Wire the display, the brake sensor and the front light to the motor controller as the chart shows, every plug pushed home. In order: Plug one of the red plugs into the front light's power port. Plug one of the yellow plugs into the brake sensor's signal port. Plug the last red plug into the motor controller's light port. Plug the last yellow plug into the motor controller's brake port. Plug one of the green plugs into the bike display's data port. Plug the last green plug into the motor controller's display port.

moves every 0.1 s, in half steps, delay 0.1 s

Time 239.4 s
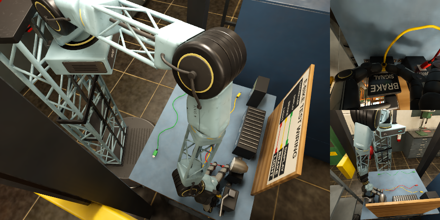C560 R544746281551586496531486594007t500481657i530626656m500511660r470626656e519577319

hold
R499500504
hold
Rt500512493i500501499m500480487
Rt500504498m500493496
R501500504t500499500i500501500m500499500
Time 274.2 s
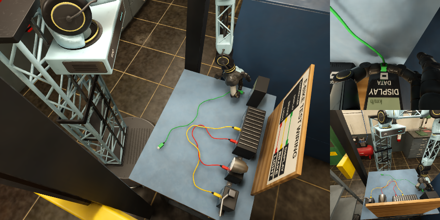C560 R595748418546587481541498591012t500478657i530594677m500513660r470593677e536575440

hold
Ri500501499r500501500
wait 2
R510498496
R517496495
R523494494
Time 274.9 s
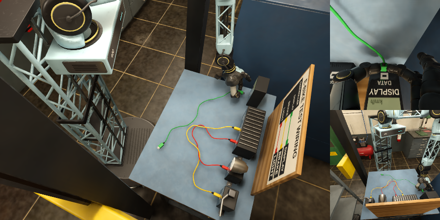C560 R596747417546587481541498591012t500478657i530594676m500513660r470594677e536576439

R527492493500498498500
R523494492
R517498491
R513500494
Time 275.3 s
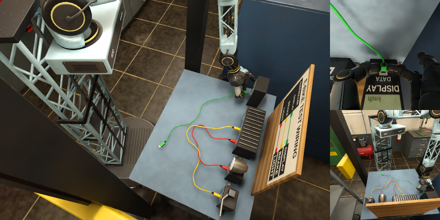C560 R601746416547587481540498592012t500478657i530594676m500513660r470594677e537576438

R513498496
R513498496
R515500493t500509496m500485491
R519500491t500511495m500482489
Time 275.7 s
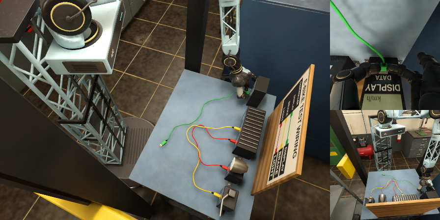C560 R603746415547587481540498592012t500478656i530594676m500513660r470594677e537577438

R520500488t500512495m500480488
R518498489t500514494m500477486
R515498491t500516493m500475484
R515498491t500516492m500474483
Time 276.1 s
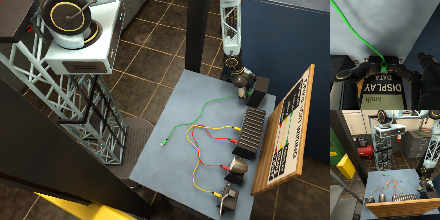C560 R605747415546587481540498592011t500479656i530594676m500513659r470594677e537577438

hold
hold
R507498495
R502498498
R498498498
